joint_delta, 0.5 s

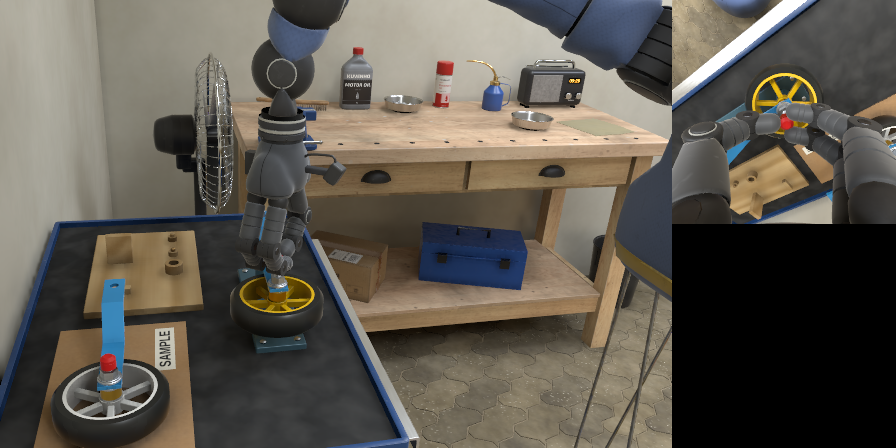R joints 118 31 -118 109 -69 18 113, 737 -135 112, 1 2 -100, 62 79 2, 4, tips 0 -15 158, 15 12 160, -15 11 160. Torso joints 732. Camera 910 666 531, -27 -87 -40, -96 28 5

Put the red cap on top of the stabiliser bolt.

R494501499501502494501496t500503498i500497499m500497499
